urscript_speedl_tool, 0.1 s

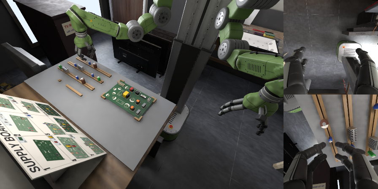R -328 501 735, -11 99 13, -76 0 -65, 23, tips 19 -20 147, 18 19 146, -18 19 146, -18 -19 147. L 437 461 274, 0 100 0, -82 0 57, 126, tips 18 74 147, 18 -74 147, -18 -74 147, -18 74 147. Base. Camera 579, 4 76 65, 100 -5 0

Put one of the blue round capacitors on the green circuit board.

speedl(in_tool([0.003, -0.001, 0.035, 0.00, 0.00, 0.00]), a=5) # right
rq_move(209) # right
set_thumb([0.000, 0.000, 0.000]) # right
set_index([0.000, 0.000, 0.000]) # right
set_middle([0.000, 0.000, 0.000]) # right
set_ring([0.000, 0.000, 0.000]) # right
speedl(in_tool([0.000, 0.000, 0.000, 0.00, 0.00, 0.00]), a=5) # left
rq_move(0) # left
set_thumb([0.000, 0.000, 0.000]) # left
set_index([0.000, 0.000, 0.000]) # left
set_middle([0.000, 0.000, 0.000]) # left
set_ring([0.000, 0.000, 0.000]) # left
set_base([0.000, 0.000, 0.00])
